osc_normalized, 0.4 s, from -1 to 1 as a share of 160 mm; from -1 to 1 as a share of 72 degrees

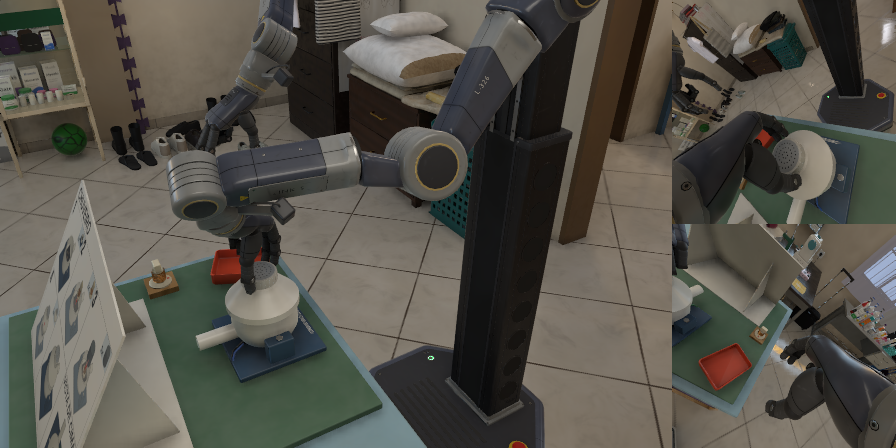R 433 -213 216, 0 0 -100, 100 0 0, 68, tips 15 6 124, 24 88 126, 6 88 125, -10 40 66, -21 39 59. L 500 79 152, 0 0 -100, 70 72 0, 61, tips 15 -9 125, 23 -85 126, 7 -85 126, -10 -40 66, -22 -39 59. Base. Camera 717 771 666, -39 -76 -52, -88 47 -3

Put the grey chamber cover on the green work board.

[-0.001, 0.002, 0.001, 0.000, 0.000, 0.000, -0.41, 0.000, 0.000, 0.000, 0.000, 0.000, 0.000, 0.000, 0.000, 0.000, 0.000, 0.000, 0.000, 0.000, 0.000, 0.000, 0.004, 0.001, 0.001, 0.000, 0.000, 0.000, -0.08, 0.001, -0.042, 0.000, 0.000, 0.043, 0.000, -0.006, 0.057, 0.000, 0.000, 0.000, 0.000, 0.000, 0.000, 0.000, 0.000, 0.000, 0.000]
